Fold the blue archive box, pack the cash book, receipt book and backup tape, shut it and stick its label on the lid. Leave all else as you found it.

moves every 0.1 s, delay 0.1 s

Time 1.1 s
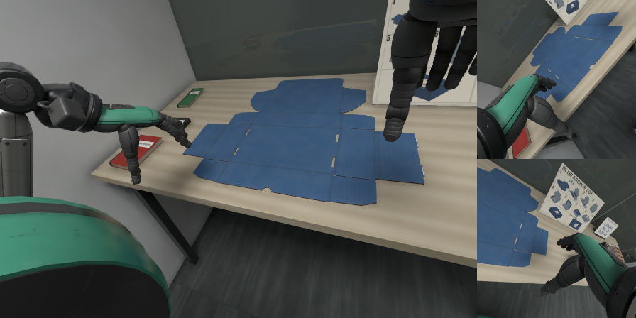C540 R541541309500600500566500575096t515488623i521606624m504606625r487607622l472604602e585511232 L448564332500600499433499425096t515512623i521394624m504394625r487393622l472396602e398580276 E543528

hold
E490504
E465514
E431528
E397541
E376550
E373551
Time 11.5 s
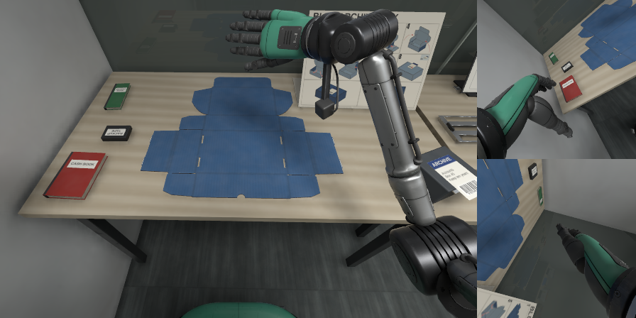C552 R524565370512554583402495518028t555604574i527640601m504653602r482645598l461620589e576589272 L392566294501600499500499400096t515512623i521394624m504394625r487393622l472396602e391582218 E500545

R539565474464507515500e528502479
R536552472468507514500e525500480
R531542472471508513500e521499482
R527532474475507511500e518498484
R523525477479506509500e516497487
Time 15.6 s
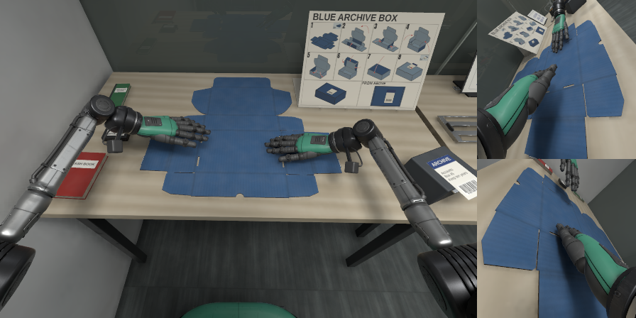C552 R545642356482598507408481534032t555604574i527645596m504657598r482646595l461621588e583591265 L456630355514599504407514466028t556396574i526360602m505346602r482355597l460377585e411587266 E500545

Ri500499499m500493508 L506530504
Ri500499499r500496505 L504522503
Ri500501497m501492508 L504518502
Ri500501497m501492509 L503512501
Ri500502495m501490511
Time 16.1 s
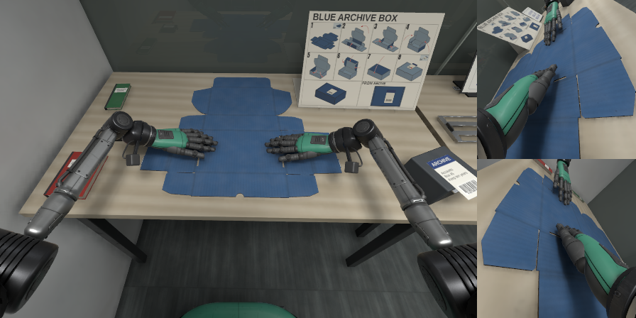C552 R545642356482598508408481535031t555604574i527645596m504656598r482646597l460621588e583591265 L459643357514599505407515467029t556396574i526359600m505346602r482355597l460377585e417588269 E500545

Ri500502495m501490510 Li501498497
Ri501503494m501489511 Li501498497m500501501
Ri501503494r501496504 Li501497496
R501508495i501503493m501488513 L501503497
R501507483i500501498m500487513r501495505 L500504485i501498496m500501501
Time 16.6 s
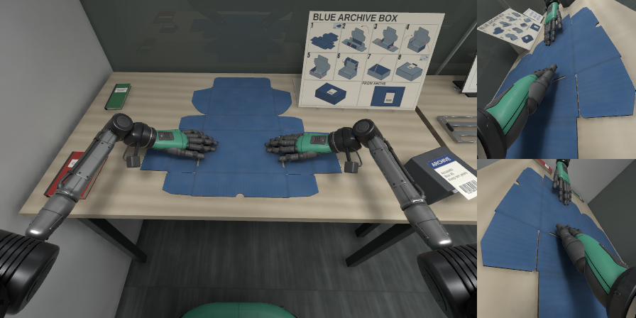C552 R545642356482598508408481535032t555604574i527646594m504656599r482645597l460621588e583591265 L459643357515599505407516467030t556396574i526358598m504345600r482355597l460377585e418589268 E500545

R500507470i500499501m501487514 L499505471i501498496
R500507461497500496500m502489512 L498505462i502498496m501502502
R500507459i500499501m503489512 L498505459498501501500i502500497m501504504
R500507459i500499501m503487513 L498506460i502498496r500501501
R500507460497499496500i500500499m504487514r502496505 L499506461i502498495m502504505
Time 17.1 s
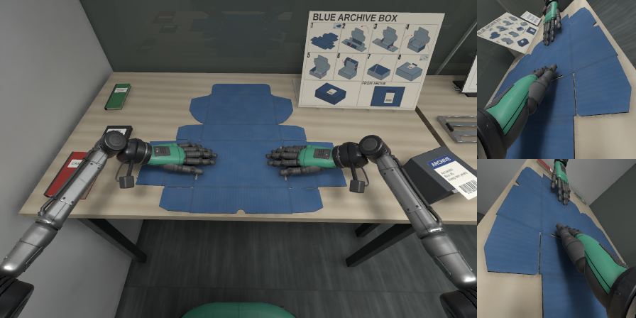C552 R545642342482598508409481536030t555604574i527644597m502655600r481645597l460621588e588595252 L459644342515599505407516467032t556396574i527355595m503344598r482354596l460377585e411593256 E500545

R500508459i500499500m504487514r502496505 L499505461i501500498m502506507r500502502
R501508458 L499505460i499502503r500503503
R501508458i501500498m505487513r503497504 L500504459m503508509r501503504
R501508458m505486513 L500504459i499502504m503508509
R501508458r503497503 L500504460i499503504m503508510r501503504
